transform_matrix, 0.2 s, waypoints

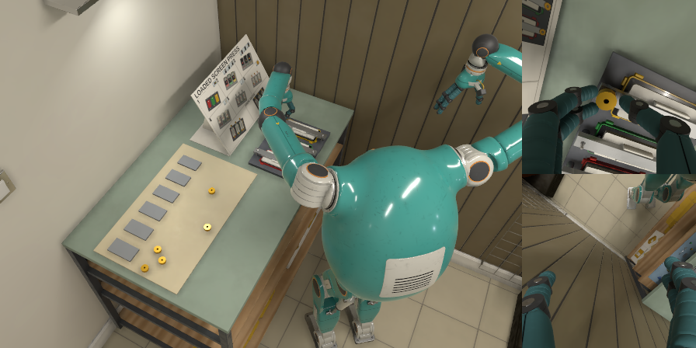R 267 -350 1153, 0 0 -100, 0 100 0, 126, tips 0 -75 146, 12 74 147, -12 74 147. L 634 160 861, 0 0 -100, -34 -94 0, 24, tips 0 21 145, 12 -21 147, -12 -20 146. Base. Camera -711 571 2262, 60 -15 -79, -23 -97 0
right matrix: -1.000 0.000 0.000 0.267 0.000 1.000 -0.001 -0.350 0.000 -0.001 -1.000 1.153; gripper: 0.126; thumb: 0.000 -0.075 0.146; index: 0.012 0.074 0.147; middle: -0.012 0.074 0.147
left matrix: 0.942 -0.336 0.004 0.634 -0.336 -0.942 -0.002 0.160 0.005 0.001 -1.000 0.861; gripper: 0.024; thumb: 0.000 0.021 0.145; index: 0.012 -0.021 0.147; middle: -0.012 -0.020 0.146
base: 0.000 0.000 0.000

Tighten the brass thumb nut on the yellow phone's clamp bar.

left matrix: 0.988 0.154 0.005 0.635 0.154 -0.988 0.000 0.160 0.005 0.001 -1.000 0.861; gripper: 0.026; thumb: 0.000 0.022 0.145; index: 0.012 -0.020 0.146; middle: -0.012 -0.021 0.147
